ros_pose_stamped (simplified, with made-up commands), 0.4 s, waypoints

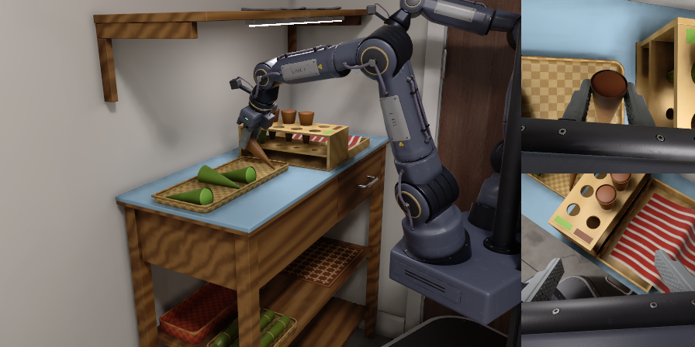R 413 42 251, 29 51 -81, 87 -49 0, 110. L 519 379 78, 50 -1 -87, 30 -94 18, 38. Base. Camera -595 1133 412, 78 -55 -30, -59 -81 -2
right_pose: {position: {x: 0.4129, y: 0.0419, z: 0.2510}, orientation: {x: -0.821, y: -0.480, z: -0.266, w: 0.158}}
right_gripper: {position: 0.1100}
left_pose: {position: {x: 0.5194, y: 0.3789, z: 0.0779}, orientation: {x: 0.951, y: 0.172, z: 0.253, w: 0.049}}
left_gripper: {position: 0.0382}
base: {forward: 0.0000, left: 0.0000, turn_left: 0.000}

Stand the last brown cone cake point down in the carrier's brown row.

right_pose: {position: {x: 0.4132, y: 0.0422, z: 0.2509}, orientation: {x: -0.821, y: -0.480, z: -0.266, w: 0.157}}
left_pose: {position: {x: 0.4998, y: 0.3506, z: 0.1673}, orientation: {x: 0.891, y: 0.034, z: 0.447, w: 0.077}}
left_gripper: {position: 0.0369}
base: {forward: 0.0000, left: -0.0001, turn_left: 0.000}
